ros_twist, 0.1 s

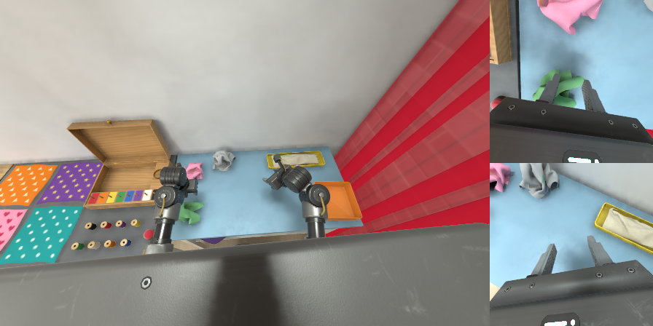R 479 -157 162, 54 26 -80, 59 -80 14, 60. L 446 230 101, 10 0 -100, -2 -100 0, 43. Base. Head -5 57. Camera 120 -6 838, 54 -5 -84, -9 -100 0

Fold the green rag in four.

right_twist: {linear: {x: -0.077, y: 0.058, z: -0.024}, angular: {x: 0.48, y: -0.21, z: -0.04}}
right_gripper: {position: 0.060}
left_twist: {linear: {x: -0.010, y: 0.011, z: -0.036}, angular: {x: -0.08, y: 0.12, z: 0.04}}
left_gripper: {position: 0.040}
cmd_vel: {linear: {x: 0.000, y: 0.000}, angular: {z: 0.00}}
head: {pan: 0.00, tilt: 0.00}
